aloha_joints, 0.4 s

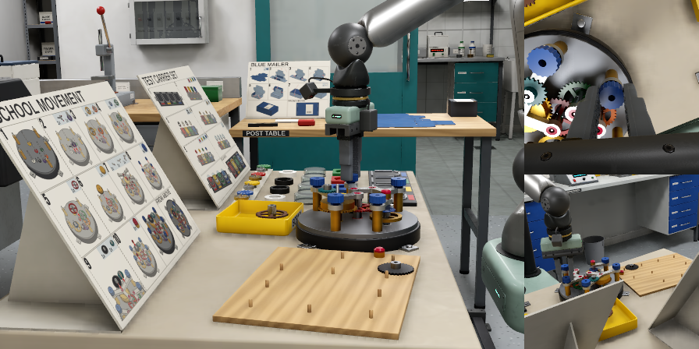R joints 21 2 39 117 -2 62 43, 404 112 91, 0 0 -100, -41 -91 0, 22. Torso joints 385. Base. Camera 411 1383 337, 12 -97 -19, -99 -12 -2
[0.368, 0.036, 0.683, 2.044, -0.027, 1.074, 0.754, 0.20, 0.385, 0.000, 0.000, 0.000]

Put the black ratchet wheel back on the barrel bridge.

[0.369, 0.031, 0.682, 2.039, -0.023, 1.082, 0.750, 0.31, 0.385, 0.000, 0.000, 0.000]
